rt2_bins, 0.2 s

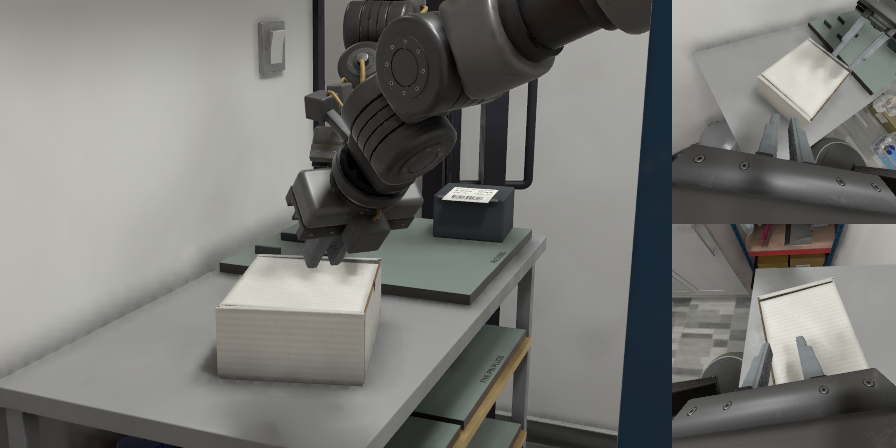R 567 -5 153, 14 61 -78, 99 -17 4, 34. L 591 204 174, 30 -65 -70, -91 -42 0, 14. Base. Camera 573 1090 424, 1 -97 -24, -100 -1 0

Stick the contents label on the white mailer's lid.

0 119 123 128 149 130 114 194 128 128 128 128 128 128 222 128 128 128
